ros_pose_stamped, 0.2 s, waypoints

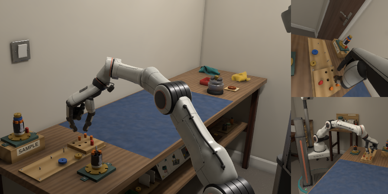R 530 -573 91, 3 1 -100, 100 9 3, 9, tips 21 45 177, 22 88 178, 9 62 105, -14 57 94, -30 55 84. Base. Camera 380 789 703, -9 -94 -33, -100 8 3
pose: {position: {x: 0.5296, y: -0.5729, z: 0.0910}, orientation: {x: 0.673, y: 0.740, z: 0.013, w: 0.006}}
gripper: {position: 0.0086}
thumb: {thumb_x: 0.0208, thumb_y: 0.0450, thumb_z: 0.1767}
index: {index_x: 0.0221, index_y: 0.0877, index_z: 0.1783}
middle: {middle_x: 0.0089, middle_y: 0.0622, middle_z: 0.1054}
ring: {ring_x: -0.0143, ring_y: 0.0571, ring_z: 0.0937}
little: {little_x: -0.0300, little_y: 0.0554, little_z: 0.0845}
base: {forward: 0.0000, left: 0.0000, turn_left: 0.000}

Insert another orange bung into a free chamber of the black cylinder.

pose: {position: {x: 0.5357, y: -0.5872, z: 0.0713}, orientation: {x: 0.674, y: 0.739, z: 0.012, w: 0.012}}
gripper: {position: 0.0079}
thumb: {thumb_x: 0.0210, thumb_y: 0.0454, thumb_z: 0.1767}
index: {index_x: 0.0214, index_y: 0.0877, index_z: 0.1782}
middle: {middle_x: 0.0089, middle_y: 0.0622, middle_z: 0.1051}
ring: {ring_x: -0.0144, ring_y: 0.0570, ring_z: 0.0932}
little: {little_x: -0.0297, little_y: 0.0555, little_z: 0.0842}
base: {forward: -0.0005, left: 0.0004, turn_left: 0.000}
